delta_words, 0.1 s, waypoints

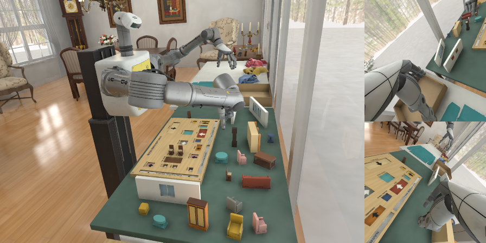R 148 470 989, -1 100 0, 27 0 96, 17, tips 15 27 134, 16 74 135, 7 47 80, -11 44 71. L 258 360 1654, 0 100 0, -71 0 70, 104, tips 9 10 133, 25 -112 135, 7 -113 135, -11 -113 131. Base. Camera 596, -3 41 91, 100 8 0

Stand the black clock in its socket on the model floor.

R right 28 away 8 tipaway 1 cw 1 tipright 1 open 1t500500500i500499500m500500500r500500500 L right 0 ccw 1t500500500 B500500500
